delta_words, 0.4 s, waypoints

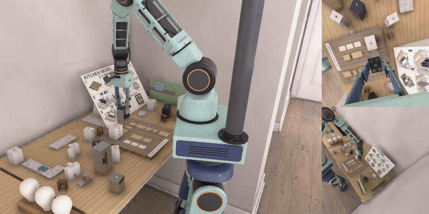R -177 523 1133, 0 100 -1, -87 1 49, 39. Base. Camera 662, 1 41 91, 100 -1 0

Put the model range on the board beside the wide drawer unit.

R down 43 near 1 tipaway 0 close 6 B500500500
